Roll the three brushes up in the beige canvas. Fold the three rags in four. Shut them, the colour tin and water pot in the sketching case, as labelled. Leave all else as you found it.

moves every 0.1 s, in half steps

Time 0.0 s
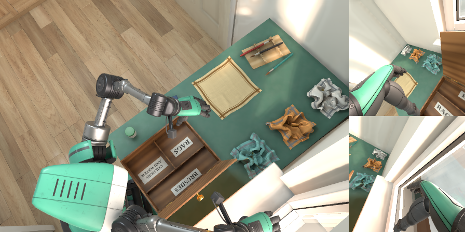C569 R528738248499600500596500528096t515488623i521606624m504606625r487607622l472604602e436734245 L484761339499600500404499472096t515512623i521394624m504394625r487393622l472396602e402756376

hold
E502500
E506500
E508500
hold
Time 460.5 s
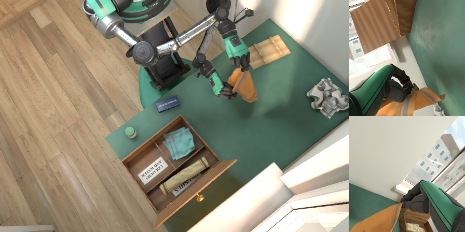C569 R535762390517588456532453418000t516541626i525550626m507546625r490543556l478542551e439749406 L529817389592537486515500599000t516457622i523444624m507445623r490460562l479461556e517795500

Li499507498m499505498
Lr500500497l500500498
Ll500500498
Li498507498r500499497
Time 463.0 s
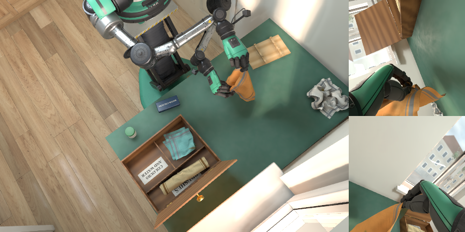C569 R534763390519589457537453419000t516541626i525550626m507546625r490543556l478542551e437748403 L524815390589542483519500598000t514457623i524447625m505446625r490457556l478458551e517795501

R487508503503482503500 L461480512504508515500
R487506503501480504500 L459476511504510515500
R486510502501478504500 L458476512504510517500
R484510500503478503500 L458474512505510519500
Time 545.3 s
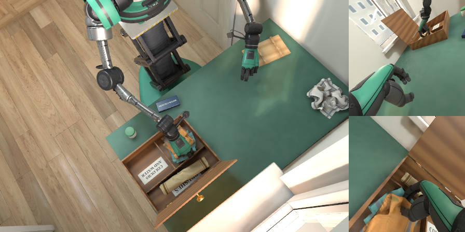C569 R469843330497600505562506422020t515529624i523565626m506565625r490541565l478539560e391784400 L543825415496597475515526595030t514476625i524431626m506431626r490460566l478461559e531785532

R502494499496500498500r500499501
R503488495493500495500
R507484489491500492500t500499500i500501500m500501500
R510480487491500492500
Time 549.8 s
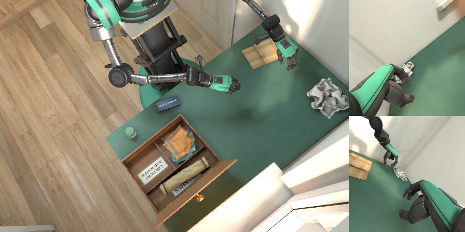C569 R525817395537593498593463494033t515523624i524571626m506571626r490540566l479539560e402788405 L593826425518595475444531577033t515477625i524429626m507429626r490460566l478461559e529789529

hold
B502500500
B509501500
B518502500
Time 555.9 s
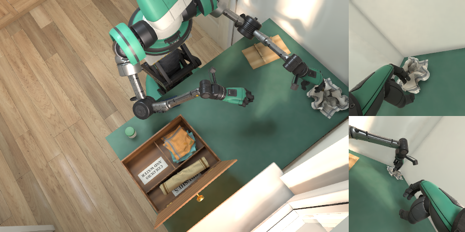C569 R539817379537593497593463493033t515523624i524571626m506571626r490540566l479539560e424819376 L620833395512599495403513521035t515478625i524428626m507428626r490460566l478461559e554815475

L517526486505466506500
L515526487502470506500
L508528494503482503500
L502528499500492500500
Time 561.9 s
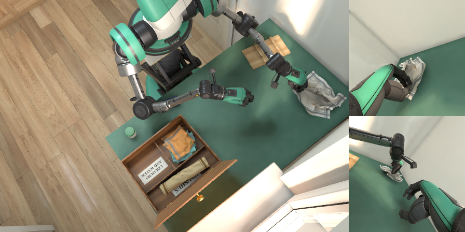C569 R539817379537593497593463493033t515523624i524571626m506571626r490540566l479539560e424819376 L603833396517598495407518532000t516457622i524443625m506444624r490457556l478459551e552821484

hold
R486498493510506499500 L478488495497508500500
R474498485520514499500 L456474488497516500500
R466498479524516501500 L443468485497520497500
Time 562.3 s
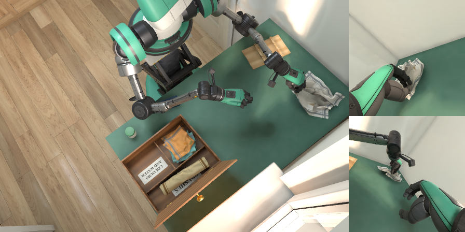C569 R537817378537593502592463487033t515523624i524571626m506571626r490540566l479539560e422820376 L599831395516598493409518537000t516457622i524443625m506444624r490457556l478459551e552822485

R466498479523516499500 L443466485499518496500
R468500480523516499500 L444468487499518498500
R469500482526516499500 L446468485499520498500m500505498
R468498480526516499500 L447468487499520498500
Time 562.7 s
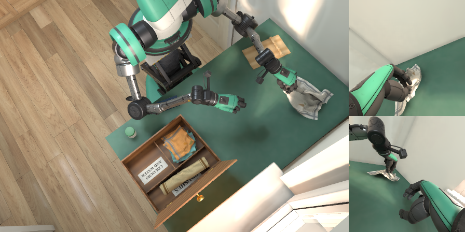C569 R530817374539591514589467470033t515523624i524571626m506571626r490540566l479539560e416822377 L588824392517598489415520549000t516457622i524443625m506444624r490457556l478459551e552822485

R466498481524516501500t500501500i500499500 L446468488499520498500
R466498481524516501500 L444466489499520498500i499507497
R466498481524516501500 L444466489499520498500
R468498480523516499500 L446466488497520500500
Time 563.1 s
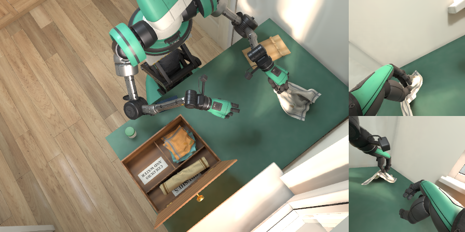C569 R523816371541588525585473454032t515523624i524570626m506571626r490540566l479539560e411824378 L576817390517598486423522560000t516457622i524443625m506444624r490457556l478459551e552822483

R466500481523516499500m500499500 L446468488497520497500
R466500481524516501500 L444468489497518497500i498506498
R466498481526516499500 L445468491499518498500
R467498483526516499500 L445466491499520498500e504490486
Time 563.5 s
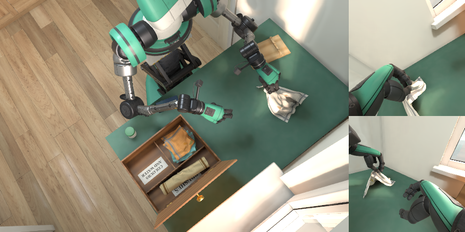C569 R517816367545582534579482441031t515523624i524570626m506570626r490540566l479539560e405826380 L565811388517597482432525569000t516457622i524443625m506444624r490457556l478459551e551822481

R467498483524516501500 L445468491499520498500
R467498483523516499500 L444468492499520498500
R466498481523516499500 L443470491497520500500
R467498483524516501500 L441472492499520498500
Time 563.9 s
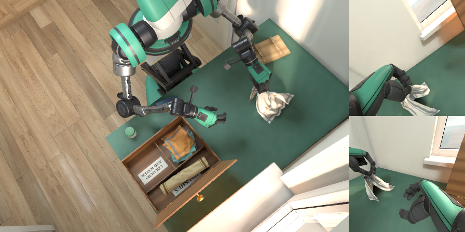C569 R511815364549576541572491431031t515523624i524570626m506570626r490540566l479539560e400827382 L555805386516597479442526577000t516457622i523443625m506444624r490457556l478459551e551820477

R469500485523514499500 L445474494499518498500
R479500491516510500500t500501500 L466484497499512498500
R492500496506504500500 L486494499
hold
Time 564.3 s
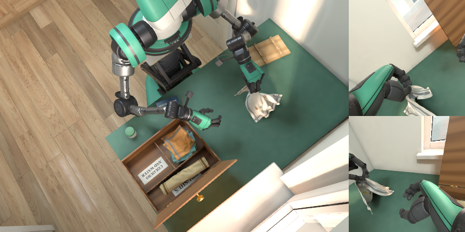C569 R506815362553570547565501424031t515524624i524570626m506570626r490540566l479539560e397828383 L546801385514596476451528583000t516457622i523443625m506444624r490457556l478459551e551820474

hold
hold
hold
R500500500 L500498500
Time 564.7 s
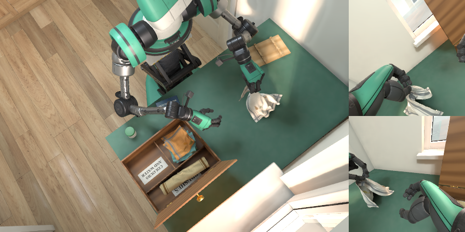C569 R506815362553571547566500424031t516524624i524570626m506570626r490540566l479539560e397828383 L546801385514596476451528583000t516457622i523443625m506444624r490457556l478459551e551820474

L501492502
R500502500e494490505 L500486503e493490501
Re491482511 L498480501e488484502
Re490476516 L498474501e487476506
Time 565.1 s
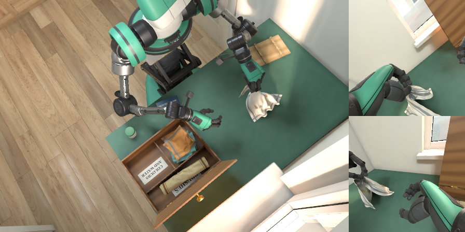C569 R506815362553571546566500425031t516524624i524570626m506570626r490540566l479539560e396826384 L546798385514596476451528582000t516457622i523443625m506444624r490457556l478459551e550818474

Re491476518 L498472501e488474505
Re490472519 L500466500e487468506
Re488468520 L500464500e488464507
Re490464522 L500460500499500498500e486460509
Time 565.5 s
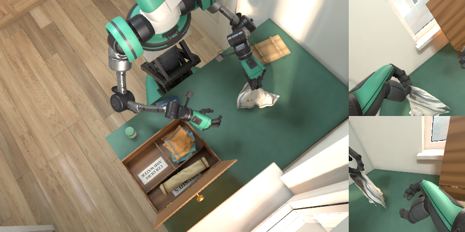C569 R506815362553571547566500425031t516524624i524570626m506570626r490540566l479539560e394820388 L546792385514596476451528583000t516457622i523443625m506444624r490457556l478459551e547811475

R500502500e490462522 L498458501e486458509
Re492462522 L498456501e488454507
Re492462522 L501456502e490454506
Re493462519 L500456500e488454505
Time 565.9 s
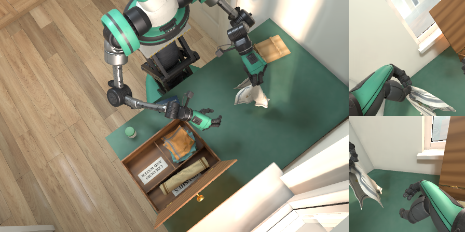C569 R506815362553571547566500425030t516524624i524570626m506570626r490540566l479539560e393813392 L546782385515596476451528582000t516457622i523443625m506444624r490457556l478459551e545802476

Re494460518 L500456500e488456502
R500500500e496462517 L500458500e488456502
Re497462518 L500460500e490458503
R500500500e499462517 L500462500e488458505
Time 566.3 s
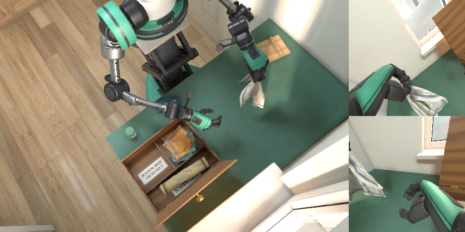C569 R506815362553571547566500425030t516524624i524570626m506570626r490540566l479539560e392805396 L546773385515596476451528582000t516457622i523443625m506444624r490457556l478459551e542793477

R500498500e499464514 L500466500e488462505
Re499470511 L500470500501500502500e490468503
Re499476508 L500476500e493474501
Re501480507 L500480500e493480501
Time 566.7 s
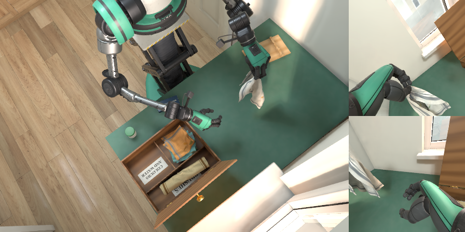C569 R506815362553571547566500425030t516524624i524570626m506570626r490540566l479539560e391798398 L546768385514596476451528582000t516457622i523443625m506444624r490457556l478459551e540786477

R500498500 L502486499e494488500
L500490500e493494498
L500496500
hold
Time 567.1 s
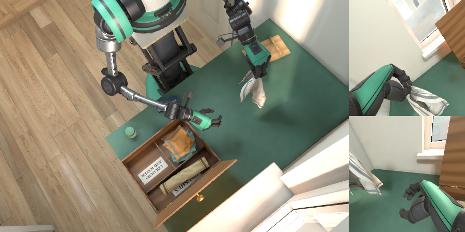C569 R506815362553571547566500424030t516524624i524570626m506570626r490540566l479539560e391796399 L546765385514596476451528583000t516457622i523443625m506444624r490457556l478459551e539784477

hold
hold
hold
B496500500
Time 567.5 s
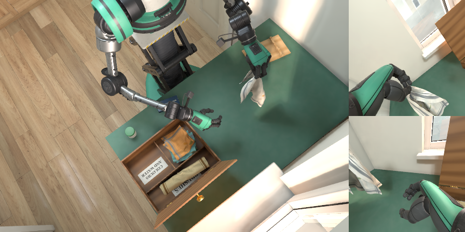C569 R506815362553571547565500424030t516524624i524570626m506570626r490540566l479539560e391796399 L546765385514596476451528583000t516457622i523443625m506444624r490457556l478459551e539784477

B483499500
B467497500
B455496499
B452496499
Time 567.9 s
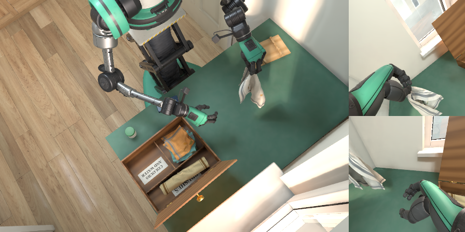C569 R499816370553571547566501424030t516524624i524570626m506570626r490540566l479539560e384796408 L540766392514596477451527583000t516457622i523443625m506444624r490457556l478459551e532784485

B459496499
B474497500
hold
hold
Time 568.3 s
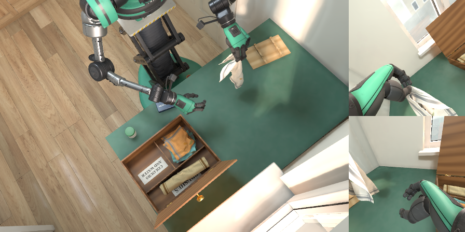C569 R489814381554571546565499424030t516524624i524570626m506570626r490540566l479539560e376796417 L529764404515596475451529582000t516457622i523443625m506444624r490457556l478459551e524784495

hold
hold
hold
hold
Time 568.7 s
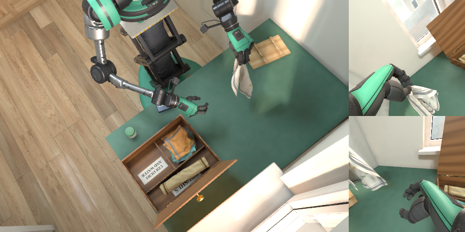C569 R491815379553571546565500424030t516524624i524570626m506570626r490540566l479539560e377796416 L531765402514596476451527583000t516457622i523443625m506444624r490457556l478459551e524784494

hold
hold
hold
hold
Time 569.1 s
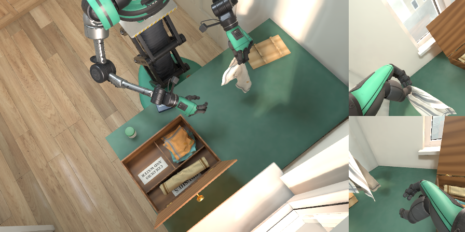C569 R491815379553571546565500424030t516524624i524570626m506570626r490540566l479539560e376796417 L531765402514596476451528583000t516457622i523443625m506444624r490457556l478459551e524784494

hold
hold
hold
hold
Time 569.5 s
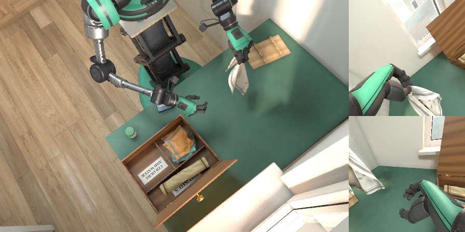C569 R490815379553571546565500424030t516524624i524570626m506570626r490540566l479539560e376796417 L531765402514596476451528583000t516457622i523443625m506444624r490457556l478459551e524784494

hold
hold
hold
hold
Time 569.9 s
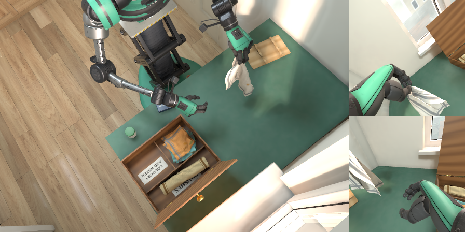C569 R491815379553571546565500424030t516524624i524570626m506570626r490540566l479539560e376796417 L531765402514596476451528583000t516457622i523443625m506444624r490457556l478459551e524784494

hold
hold
hold
hold
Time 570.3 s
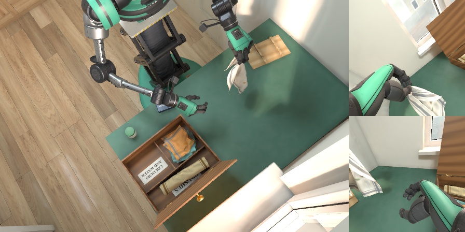C569 R491815379553571546565500424030t516524624i524570626m506570626r490540566l479539560e376796417 L531765402514596476451528583000t516457622i523443625m506444624r490457556l478459551e524784494

hold
hold
hold
hold
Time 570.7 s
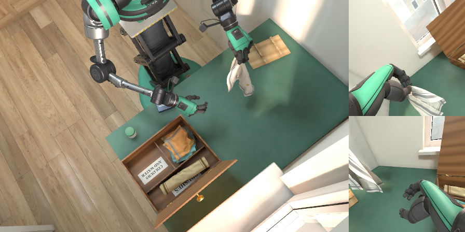C569 R491815379553571546565500424030t516524624i524570626m506570626r490540566l479539560e376796417 L531765402514596476451528583000t516457622i523443625m506444624r490457556l478459551e524784494

hold
hold
hold
hold
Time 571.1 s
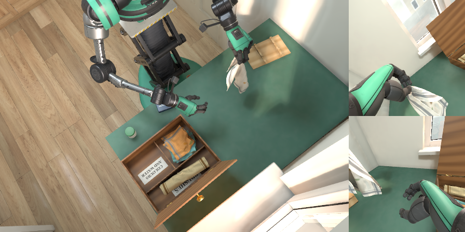C569 R491815379553571546565500424030t516524624i524570626m506570626r490540566l479539560e376796417 L531765402514596476451528583000t516457622i523443625m506444624r490457556l478459551e524784494

hold
hold
hold
hold
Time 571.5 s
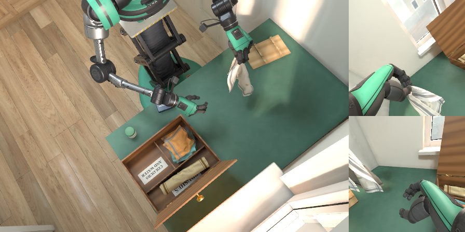C569 R491815379553571546565500424030t516524624i524570626m506570626r490540566l479539560e376796417 L531765402514596476451528583000t516457622i523443625m506444624r490457556l478459551e524784494

hold
hold
hold
hold
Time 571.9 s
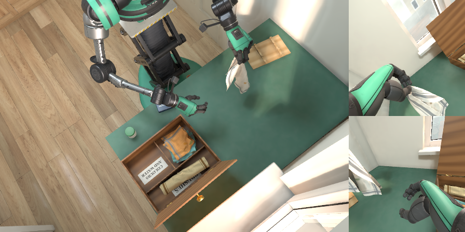C569 R491815379553571546565500424030t516524624i524570626m506570626r490540566l479539560e376796417 L531765402514596476451528583000t516457622i523443625m506444624r490457556l478459551e524784494

hold
hold
hold
hold
